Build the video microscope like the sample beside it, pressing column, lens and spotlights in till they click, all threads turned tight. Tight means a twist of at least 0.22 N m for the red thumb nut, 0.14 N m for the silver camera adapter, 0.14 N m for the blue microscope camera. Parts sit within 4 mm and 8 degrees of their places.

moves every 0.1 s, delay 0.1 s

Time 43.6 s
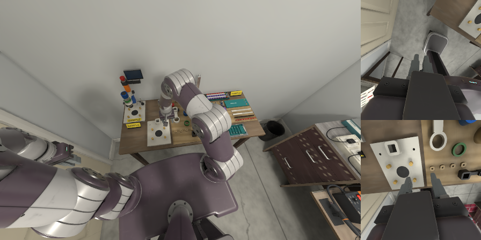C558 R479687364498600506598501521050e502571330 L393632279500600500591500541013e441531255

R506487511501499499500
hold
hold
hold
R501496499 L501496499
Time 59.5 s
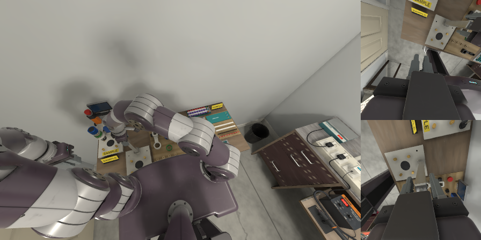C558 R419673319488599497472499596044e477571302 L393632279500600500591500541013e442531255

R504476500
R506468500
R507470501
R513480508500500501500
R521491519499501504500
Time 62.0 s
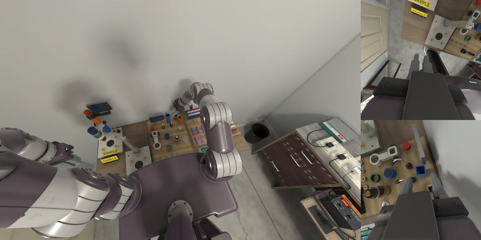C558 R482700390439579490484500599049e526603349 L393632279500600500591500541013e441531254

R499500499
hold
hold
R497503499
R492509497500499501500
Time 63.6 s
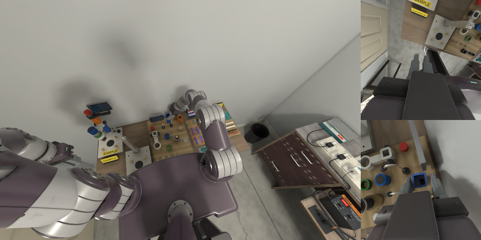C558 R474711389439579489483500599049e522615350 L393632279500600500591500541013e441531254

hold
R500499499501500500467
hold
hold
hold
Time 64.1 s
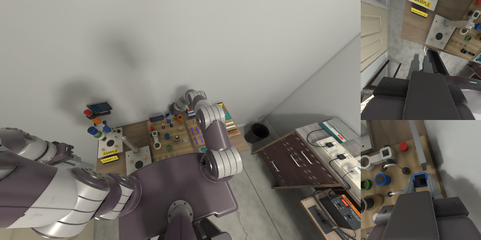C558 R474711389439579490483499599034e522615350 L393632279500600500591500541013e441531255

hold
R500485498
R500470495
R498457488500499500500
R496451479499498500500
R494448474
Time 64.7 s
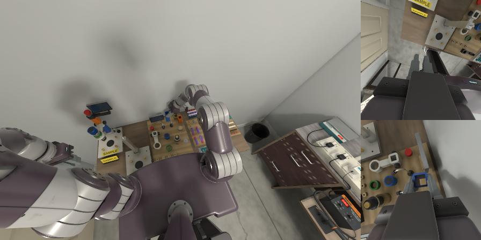C558 R473698386439579490483499598034e521603348 L393632279500600500591500541013e441531254

R492449472499498500500
R491450472
R490451471499498500500
R488452470499498500500
R487452469499498500500
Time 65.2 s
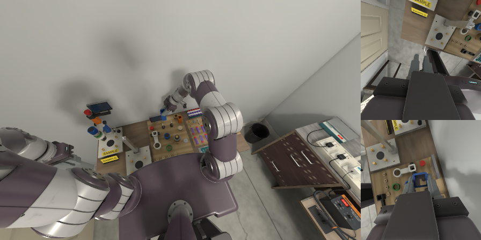C558 R469673372440579489481499598034e520577337 L393632279500600500591500541013e441531255

R486452469500498500500
R485453470500498500500
R483454470499498500500
R482454470499498501500e499468471 Le501500500
R481454469499498501500
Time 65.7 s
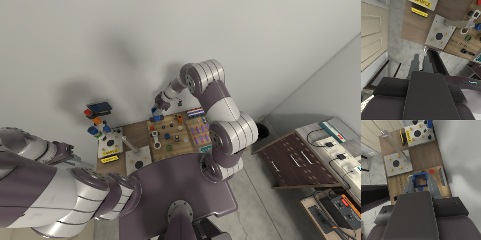C558 R460649357440579487478499598034e519557321 L393632279500600500591500541013e441531255

R479455469499498500500
R477456470
R476458470500498500500
R473459470
R471461469
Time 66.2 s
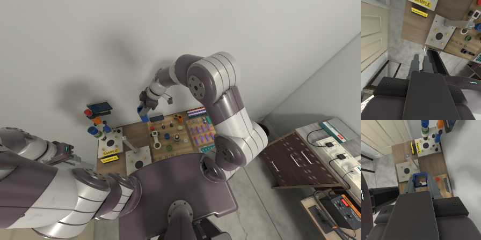C558 R448626341441579486476499597034e519544305 L393632279500600500591500541013e441531255

R468464470499498501500
R465469470
R463479472
R462490474500499500500
R467507479
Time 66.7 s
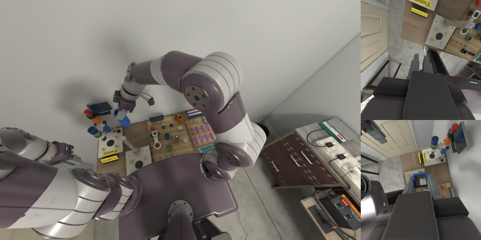C558 R430612326441579484474500597034e516540296 L393632279500600500591500541013e441531255

R473522484500499501500
R481538490500499501500
R488546494500499501500
R495542497500499501500
R500532499
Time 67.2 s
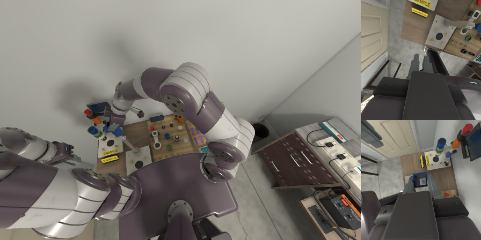C558 R419628319441579483472500596034e505546298 L393632279500600500591500541013e442531255

R502518500
hold
hold
R502499499
hold
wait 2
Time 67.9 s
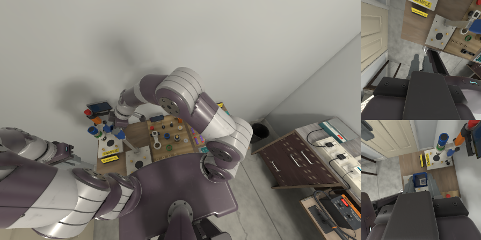C558 R418635320441579483472500596034e502550300 L393632279500600500591500541013e441531255

R502499500
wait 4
R502500499501500501500
R503502499502500502500
R503504499
R502505500
R501505500
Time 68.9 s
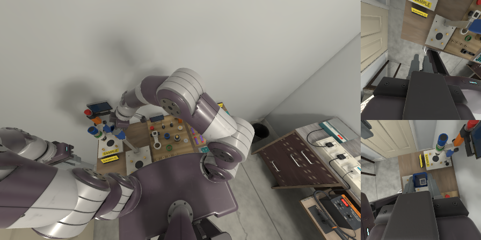C558 R419636319440578484472498596034e503550300 L393632279500600500591500541013e441531255

R501505500
R501505500
R502505499
R502505499
R502504500
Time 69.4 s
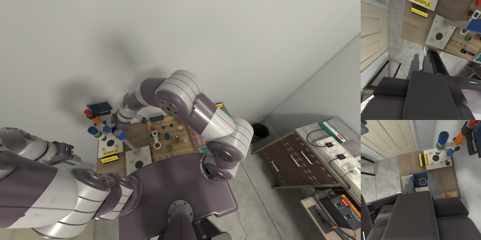C558 R419639320440578484472498596034e502552300 L393632279500600500591500541013e441531255

R502504500
R502505500
R501505499
R501505499
hold
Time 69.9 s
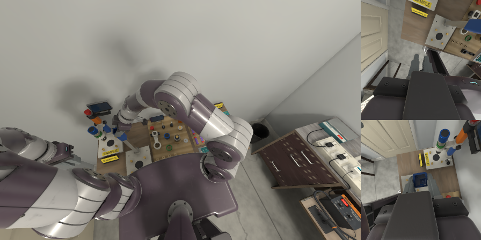C558 R419642320440578484472498596034e501554301 L393632279500600500591500541013e441531255

R502500500
hold
hold
R502512500
R501526500
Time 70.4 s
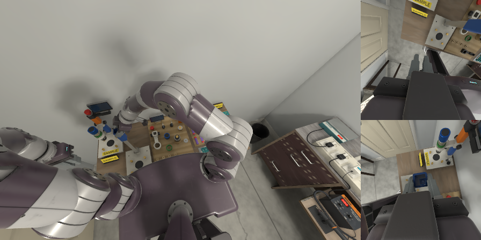C558 R419643320440578484472498596034e501554301 L393632279500600500591500541013e442531255

R501536500
R501541500500500500500
R502543500
R502543500
R502544500
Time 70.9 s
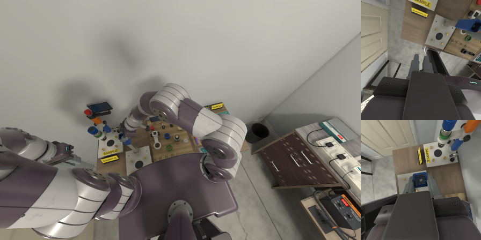C558 R419662320440578484471498596034e495566305 L393632279500600500591500541013e441531255

R502544500e487533508
R502543500
R502543500
R502543500
R501541500
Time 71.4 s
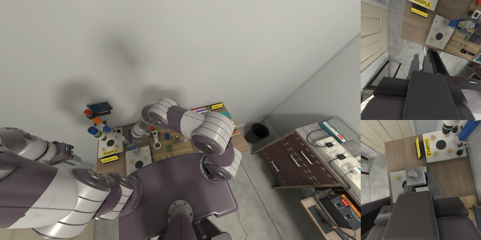C558 R419685320440578484471498596034e489584308 L393632279500600500591500541013e441531255

R501533500
R501523500
R501512500
hold
hold
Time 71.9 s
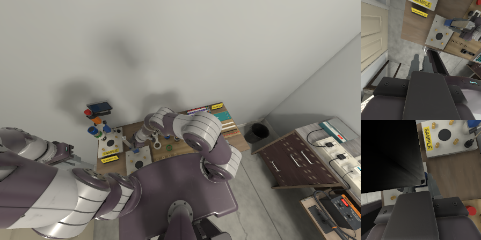C558 R419701320440578484472498596034e487598310 L393632279500600500591500541013e441531255

hold
R501499500500500500518
hold
hold
hold
R506493500
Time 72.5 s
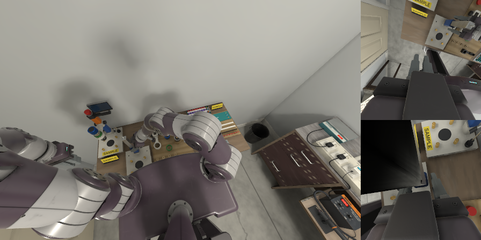C558 R419701320440578484471498596052e487598310 L393632279500600500591500541013e442531255

R514483502
R519478504501502498500
R519481505502505494500
R516487505502507489500
R513493505502509486500
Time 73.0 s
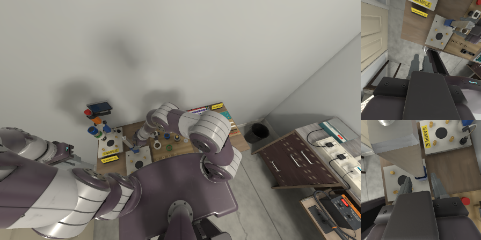C558 R425694321442581487475498597052e491589309 L393632279500600500591500541013e441531255

R513497505502510484500
R514499505502511484500
R513500505501511485500
R513502505501511485500
R513503505500511486500
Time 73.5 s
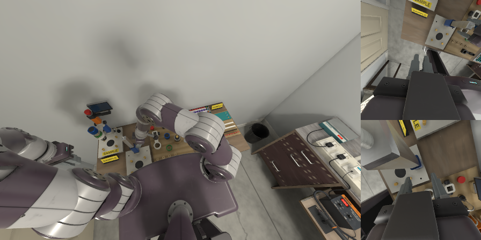C558 R431692325464593498492499600052e483578309 L393632279500600500591500541013e442531255

R513504504499511487500
R513505505499511488500
R513504506499512487500
R514504506499513487500
R514505507499515489500
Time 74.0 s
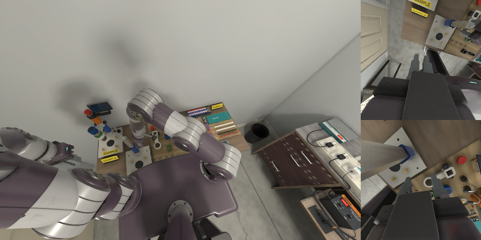C558 R437695327487599501512501599052e475576311 L393632279500600500591500541013e442531255

R513507507499516492500
R512509507499517495500
R512510508500519498500
R512511507500520500500
R511511507500519500500
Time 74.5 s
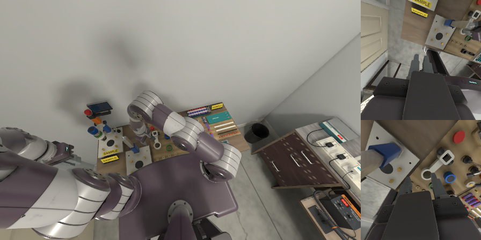C558 R444699331500600500541500591052e474581314 L393632279500600500591500541013e442531255

R510511507501519500500
R510511507502519501500
R509511507504518504500
R508510508506516506500
R507509507507514506500
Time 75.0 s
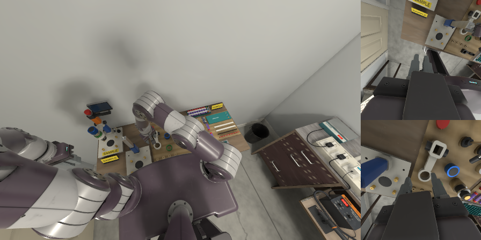C558 R448706335498600502570500571052e475585318 L393632279500600500591500541013e442531255

R506508507507514505500
R506509507507515505500
R505510508507516505500
R506512507507517504500
R507512507506518503500
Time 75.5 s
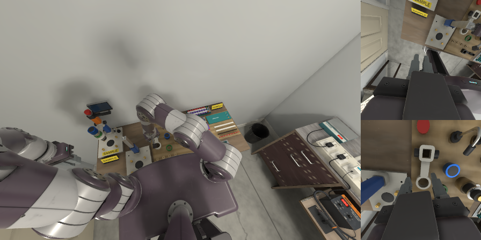C558 R451711339491598516587500550052e477589317 L393632279500600500591500541013e442531255

R507513506505516502500
R505514505503511501500
R503511503502506500500
hold
R501500500
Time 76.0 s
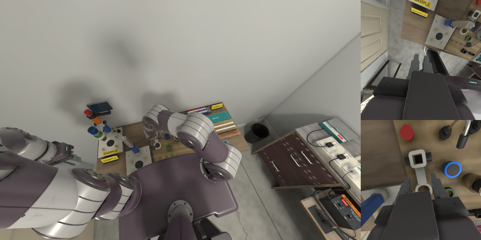C558 R453718343493597524596500529052e481598314 L393632279500600500591500541013e441531255

hold
hold
R501510501
R500521503
R499524504
R499520505500500501500
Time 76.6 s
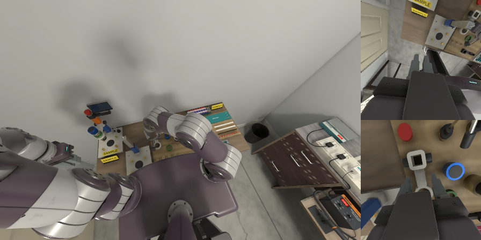C558 R453723343493597525596499528052e481603315 L393632279500600500591500541013e441531255

R500511503
hold
R501499499
R501499499500500500460
R501499499500500500460
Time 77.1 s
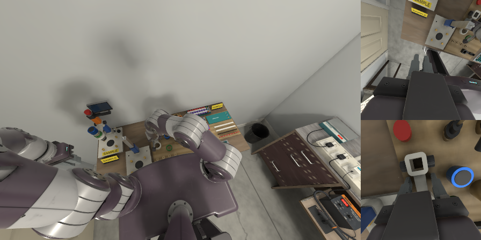C558 R452728345493597525596500528052e481609315 L393632279500600500591500541013e442531255

R501499499500500500463
hold
hold
hold
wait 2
R500486499
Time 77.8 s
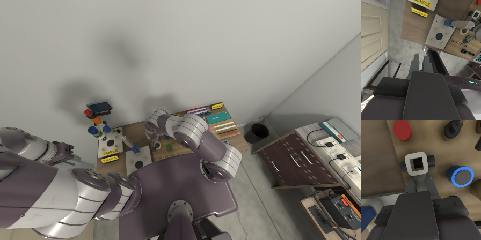C558 R452728345493597525596500528028e480609315 L393632279500600500591500541013e442531255

R500471499
R498455498
R497447496
R496442495
R496442495
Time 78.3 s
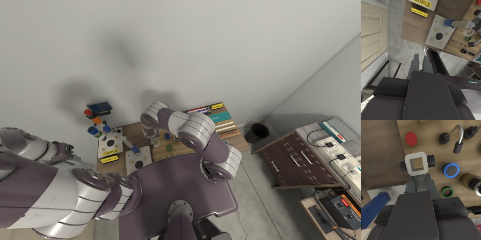C558 R451709343492597525596500528028e481593314 L393632279500600500591500541013e442531255

R496443495e503449493 Le500501500
R496443495
R496443495
R495443495
R495443495
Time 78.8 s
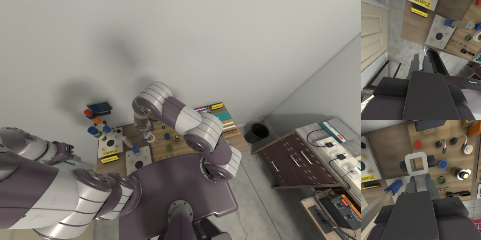C558 R448680341492597525596500528028e484567309 L393632279500600500591500541013e442531255

R496443495
R495443495
R496445495
R496454496
R497465497
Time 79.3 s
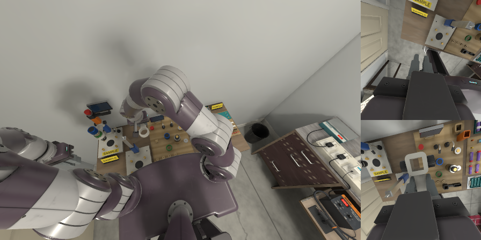C558 R445652339492597525596500528028e494550301 L393632279500600500591500541013e442531255

R499479498
hold
R501498500
hold
hold
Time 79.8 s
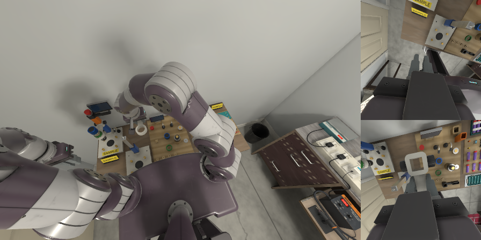C558 R445646338493597525596500528028e498546299 L393632279500600500591500541013e442531255

hold
B498503500
B490513501
B481526501
B472536501
B468542501
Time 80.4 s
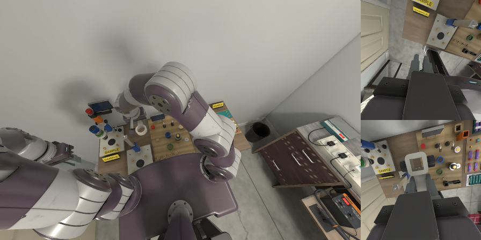C559 R444646337492597524596501528028e495546296 L392632278500600500591501541013e439531251

B467543502
B471538502
B479528501
B490514500
hold
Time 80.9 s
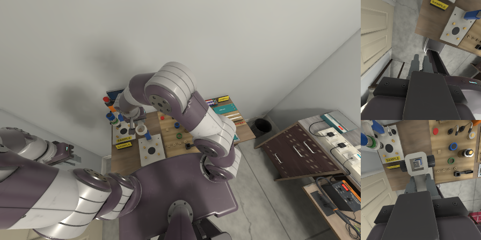C558 R446645339493596525596499528028e500546302 L394632280501600501591499541013e444531258

hold
hold
hold
hold
hold
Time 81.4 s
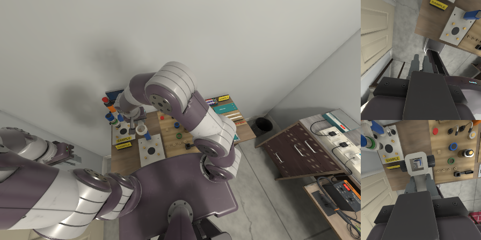C558 R444646338492597524596500528028e496546298 L393632279500600500591500541013e440531253

hold
hold
R498505498
R492511495
R493514495
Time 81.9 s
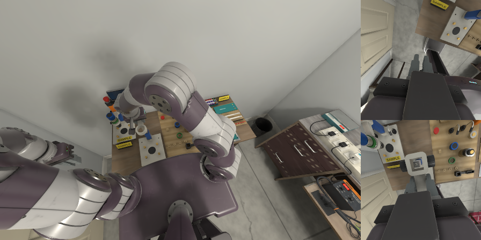C558 R444646338493597524596500528028e497547299 L393632279500600500591500541013e442531255

R497513497 L499500498
R501508498500501501500
hold
hold
hold
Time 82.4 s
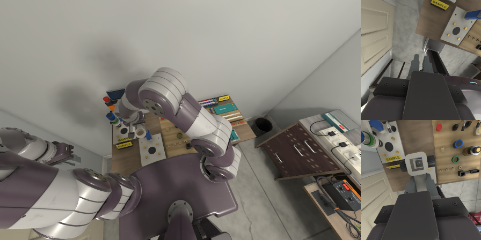C558 R442652337493597524596501527028e494550300 L393632279500600500591500541013e442531255

hold
R500499499501499500500
R501501498
R502502498
R502503499
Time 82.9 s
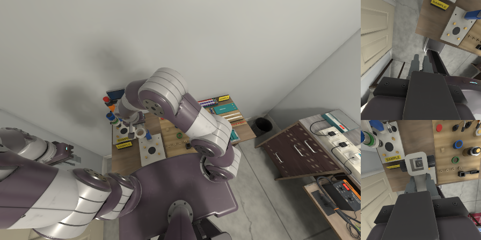C558 R442653336492597525596500528028e493550300 L393632279500600500591500541013e442531255

R502504499
R502505499
R502504499
R501504499
R501504499
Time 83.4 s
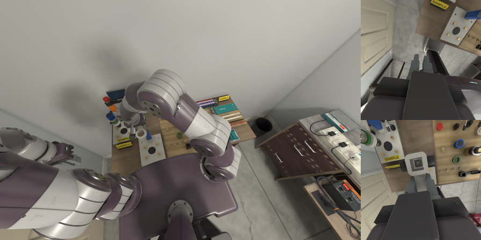C558 R442656336492597525596500528028e492552300 L393632279500600500591500541013e442531255

R501504499
R502504500
R502504500
R501504499
R501503499
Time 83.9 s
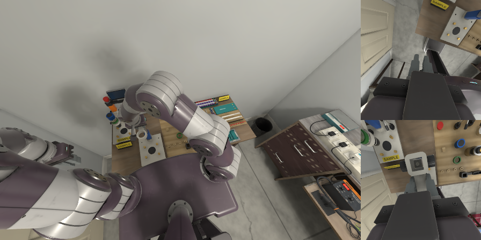C558 R442659336492597525596500528028e491553301 L393632279500600500591500541013e442531255

hold
R502500500
hold
hold
R502509500
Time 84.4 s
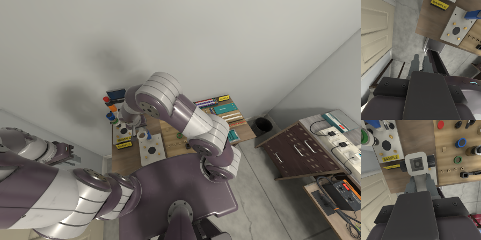C558 R442660336492597525596501528028e490554301 L393632279500600500591500541013e442531255

R502521500
R501530500
R501534500
R501537500
R502537500
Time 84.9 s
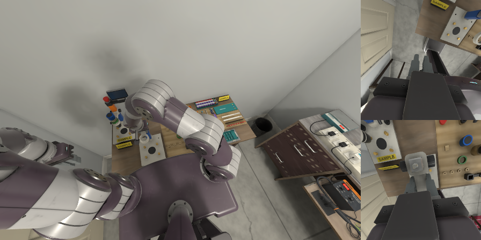C558 R442674336492597525596500528028e485561304 L393632279500600500591500541013e442531255

R502536500
R501533500
R501526500
R501518500
R501508500
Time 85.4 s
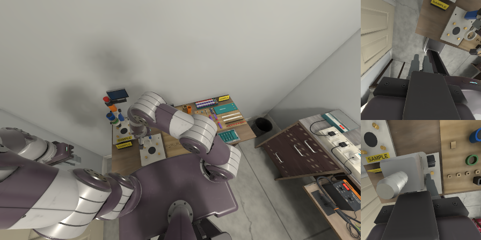C558 R442691336492597525596500528028e479575307 L393632279500600500591500541013e442531255

R501502500
hold
hold
R501499500500500500516
hold
hold
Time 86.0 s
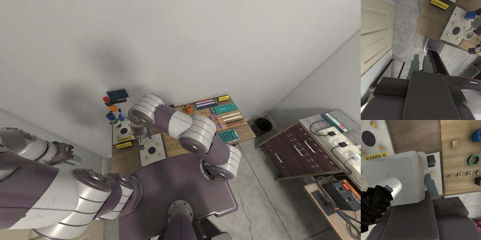C558 R442693336492597525596500528029e478577307 L393632279500600500591500541013e442531255

hold
R502492498
R503480495
R508473494499500500500
R514472496498500499500
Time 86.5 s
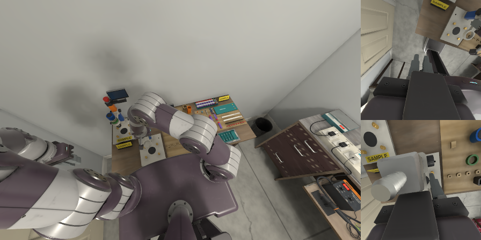C558 R442690335492597525596500528044e479574306 L393632279500600500591500541013e442531255

R525478502497500499500
R538485510496500499500
R547494516496500498500
R550501520495501498500
R551507521495501498514
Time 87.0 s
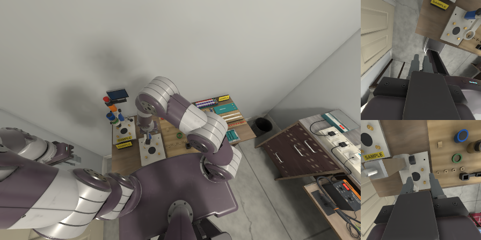C558 R457680339493598520596501528044e489562310 L393632279500600500591500541013e442531255

R550510522495500498500
R549512523496500498500
R549514523496500498500
R548516523496500498500
R547517523495500499500
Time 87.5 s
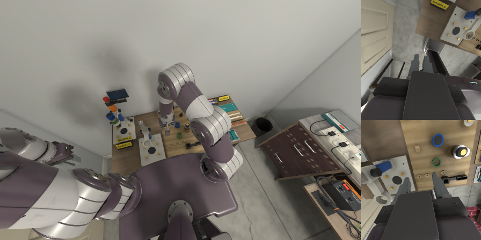C558 R482686351496599511596500528058e500563325 L393632279500600500591500541013e441531255

R547518524495501499500
R547519524496501498500
R544520522496500498500
R540520520497500498500
R531520515498500499500
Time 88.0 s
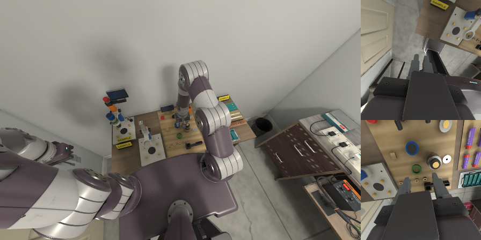C558 R506696363499600503596501528058e515572341 L393632279500600500591500541013e441531255

R518518508499500499500
R508513503
R502506500
R501501500500500500500
hold
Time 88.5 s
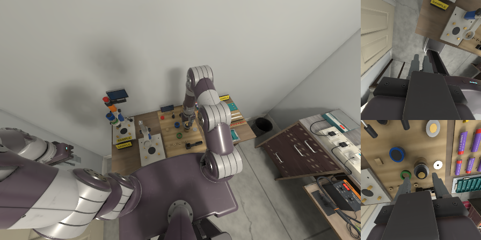C558 R514704368500600500596500528058e520579347 L393632279500600500591500541013e441531254

R501499499
hold
R501505500
R502514502
R502519502
